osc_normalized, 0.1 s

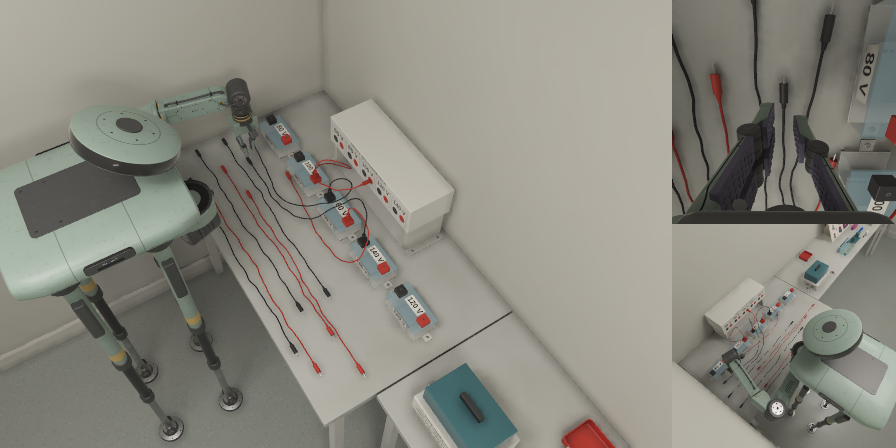R 517 280 91, 0 0 -100, 100 1 0, 19. Base. Camera 52 -1091 1669, 29 49 -82, 86 -51 0

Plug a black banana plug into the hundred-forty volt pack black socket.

[0.001, 0.000, -0.098, 0.001, 0.000, 0.005, 0.69, 0.000, 0.000, 0.000]
